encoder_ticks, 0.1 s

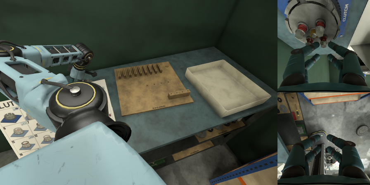R joints 94 64 -83 113 -85 99 -23, 433 -259 274, 0 0 -100, -30 -96 0, 15, tips 19 -16 131, 19 15 131, -19 16 131, -19 -16 131. L joints 82 125 -108 94 -111 82 -140, 55 693 121, -44 20 -88, -41 -91 0, 20, tips 19 18 131, 19 -18 131, -19 -18 131, -19 18 131. Torso joints 743. Base. Head 58 49. Camera 92 67 640, 34 56 -75, 85 -52 0
3117,2773,1101,3331,1086,3172,1784,15,19,-16,131,19,15,131,-19,16,131,-19,-16,131,2983,3471,815,3114,785,2986,453,20,19,18,131,19,-18,131,-19,-18,131,-19,18,131,743,0,0,2048,2713,2602

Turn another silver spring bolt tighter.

3120,2773,1103,3331,1089,3175,1784,15,19,-16,130,19,15,131,-19,16,131,-19,-15,130,3044,3378,789,2911,935,3108,688,14,19,13,131,19,-12,131,-19,-14,131,-19,14,131,741,0,0,2048,2712,2602
